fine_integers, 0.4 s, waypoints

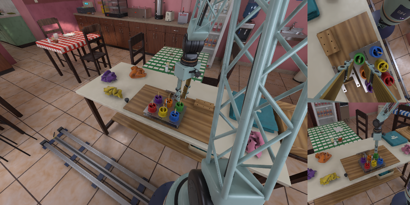R 544 -220 169, 0 0 -100, -16 99 0, 43. Base. Head -22 44. Camera 56 179 700, 66 -27 -70, -38 -93 0
54381,-22027,16895,-2518,31291,-32,4276,0,0,0,-3855,7764

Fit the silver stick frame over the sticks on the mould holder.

57506,-22984,17709,1159,31374,-46,4302,15,19,-1,-3835,7767
